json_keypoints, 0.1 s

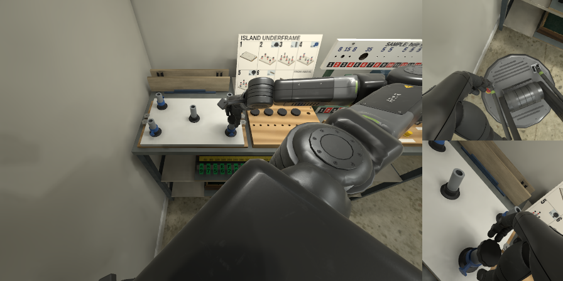R 289 -442 943, -1 1 -100, 87 -49 -1, 54, tips 15 12 124, 24 81 125, 6 81 125, -10 40 66, -22 40 58. L 100 145 789, -61 -35 -71, -75 -2 66, 96, tips 15 12 123, 21 -106 124, 4 -106 125, -13 -107 122, -28 -104 102. Base. Head -46 54. Camera 44 -55 1417, 40 -42 -81, -72 -69 1
{"right": {"points": [290.3, -442.9, 1062.7, 256.6, -424.0, 943.2, 321.3, -460.3, 942.3], "thumb": [14.7, 11.7, 124.4], "index": [24.1, 80.9, 125.5], "middle": [6.4, 80.8, 124.9], "ring": [-9.8, 40.0, 65.6], "little": [-22.0, 39.9, 57.8]}, "left": {"points": [172.6, 187.2, 874.7, 56.0, 143.3, 827.4, 143.5, 146.0, 751.3], "thumb": [15.0, 12.0, 123.1], "index": [21.1, -105.7, 124.2], "middle": [4.0, -106.2, 125.3], "ring": [-12.5, -106.9, 121.5], "little": [-28.1, -104.4, 102.2]}, "base": [0.0, 0.0, 0.000], "head": [-0.803, 0.942]}

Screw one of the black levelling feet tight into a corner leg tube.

{"right": {"points": [291.1, -443.1, 1063.3, 253.0, -438.0, 943.7, 326.7, -446.6, 942.9], "thumb": [14.8, 11.2, 124.5], "index": [24.1, 81.1, 125.5], "middle": [6.4, 80.9, 124.8], "ring": [-9.9, 40.0, 65.8], "little": [-21.0, 40.0, 58.8]}, "left": {"points": [173.2, 187.3, 874.6, 56.5, 143.4, 827.4, 143.9, 146.1, 751.2]}, "base": [-0.2, 0.1, 0.000], "head": [-0.801, 0.939]}
